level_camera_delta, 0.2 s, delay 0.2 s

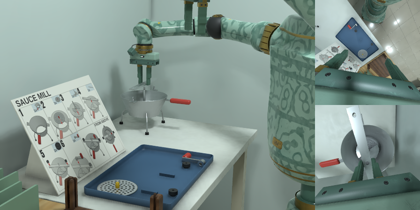R -47 421 2000, 0 100 0, -93 0 37, 24. L 105 140 1405, 0 100 0, 23 0 -97, 110. Base. Camera 612, 0 25 97, 100 -1 0

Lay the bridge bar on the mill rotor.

R499509499500500500476 L500500500 B500500500
